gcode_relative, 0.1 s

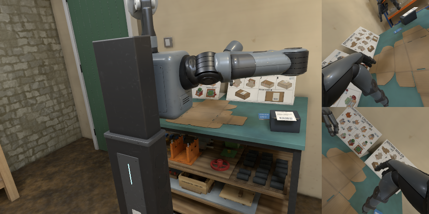R 574 -180 210, 10 1 -100, 98 18 10, 71, tips 17 -13 122, 29 105 124, 6 44 75, -13 40 67. L 644 182 142, 7 -12 -99, -49 86 -14, 96, tips 17 13 122, 29 -106 123, 6 -107 125, -18 -107 121. Base. Camera -664 -507 482, 79 54 -30, 53 -84 -10

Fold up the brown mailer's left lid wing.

T1 G91 G1 X0.0 Y0.0 Z0.0 A0.0 B0.0 C0.0 S70.7
T2 G91 G1 X0.0 Y0.0 Z0.0 A0.0 B0.0 C0.0 S81.6
T2 M100 (middle) 0.0 22.9 -15.4
T2 M100 (ring) 2.6 27.5 -11.4
